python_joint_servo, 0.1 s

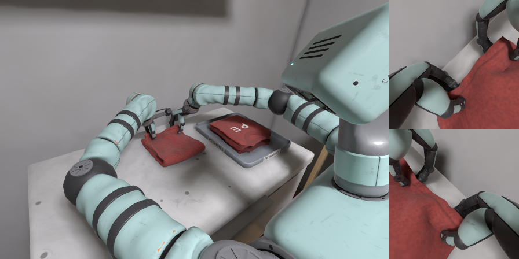R joints 103 44 -73 73 97 -70 70, 692 -49 18, -12 20 -97, 98 17 -9, 23, tips 14 25 103, 18 58 104, 4 62 104. L joints 96 41 -60 71 93 -79 67, 698 56 18, -14 -19 -97, -98 18 10, 13, tips 14 -30 102, 17 -54 104, 3 -59 104. Torso joints 119. Base. Camera 99 325 447, 67 -53 -51, -60 -80 5
right.servo_j([1.792, 0.766, -1.271, 1.281, 1.685, -1.229, 1.217])
right.gripper.move(0.023)
right.move_thumb(0.014, 0.025, 0.103)
right.move_index(0.018, 0.058, 0.104)
right.move_middle(0.004, 0.062, 0.104)
left.servo_j([1.680, 0.711, -1.047, 1.231, 1.624, -1.384, 1.172])
left.gripper.move(0.013)
left.move_thumb(0.014, -0.030, 0.102)
left.move_index(0.017, -0.054, 0.104)
left.move_middle(0.003, -0.059, 0.104)
torso.move(0.119)
base.move(0.000, 0.000, 0.000)

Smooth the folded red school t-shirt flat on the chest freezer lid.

right.servo_j([1.793, 0.763, -1.271, 1.274, 1.684, -1.229, 1.215])
right.gripper.move(0.022)
right.move_thumb(0.013, 0.023, 0.103)
right.move_middle(0.004, 0.060, 0.105)
left.servo_j([1.687, 0.699, -1.045, 1.202, 1.637, -1.390, 1.157])
left.gripper.move(0.018)
left.move_thumb(0.013, -0.025, 0.104)
left.move_index(0.017, -0.057, 0.105)
left.move_middle(0.003, -0.058, 0.105)
